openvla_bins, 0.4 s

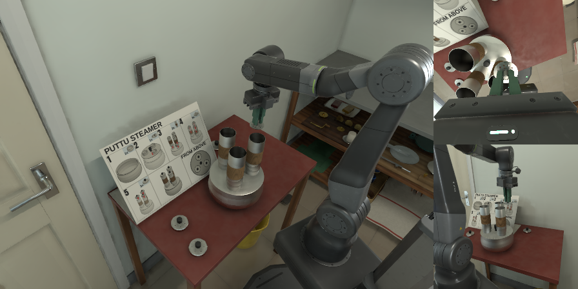R 142 -85 1007, -4 74 68, 88 -29 37, 11. Base. Camera 916, 4 -74 -67

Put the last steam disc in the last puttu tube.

128 151 106 128 128 128 0 128 128 128
